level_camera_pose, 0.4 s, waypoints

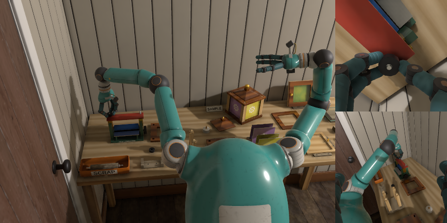R 360 584 1136, -96 19 21, 24 16 96, 126, tips 0 -75 146, 12 74 147, -12 74 147. L -332 939 1312, 0 100 1, -65 1 -76, 17, tips 0 17 144, 12 -18 146, -12 -17 146. Base. Camera 1878, -2 58 81, 100 3 0
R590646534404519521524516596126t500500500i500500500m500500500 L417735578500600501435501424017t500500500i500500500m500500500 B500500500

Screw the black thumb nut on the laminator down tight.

L417735578500600501403500475001t500472485i500524489m500522490
